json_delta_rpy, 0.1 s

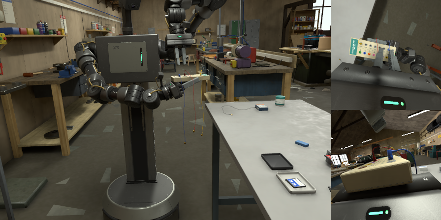R 496 337 232, -16 92 36, 98 18 0, 60. L 513 282 307, 38 7 -92, 18 -98 0, 15. Camera 1648 224 420, -96 -2 -27, 0 100 -4

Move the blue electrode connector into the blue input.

{"right": {"grip": 0.41}, "left": {"position": {"x": 3.0, "y": -1.8, "z": -11.9}}}
